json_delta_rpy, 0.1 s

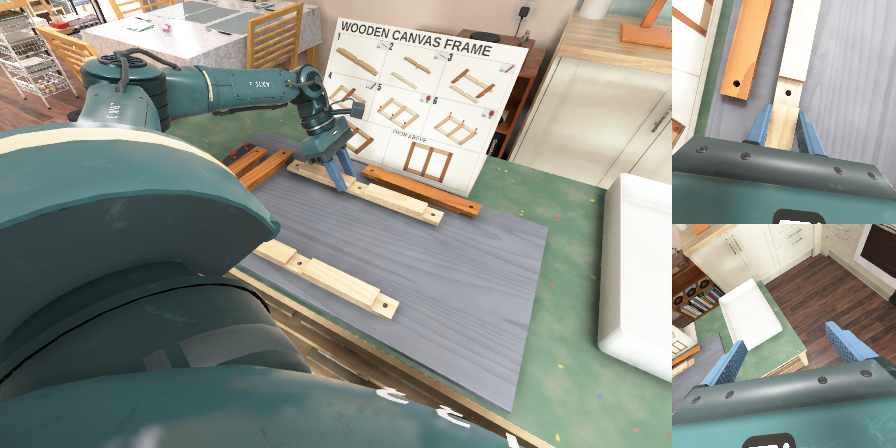R 376 -346 1287, 76 3 -65, -1 -100 -6, 110. L 455 483 896, 17 -43 -89, -94 -35 -1, 33. Base. Head 51 46. Camera 81 62 1337, 44 54 -72, 77 -64 0

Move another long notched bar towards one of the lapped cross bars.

{"left": {"position": {"x": 0.0, "y": 0.1, "z": 0.5}, "grip": 0.00}}
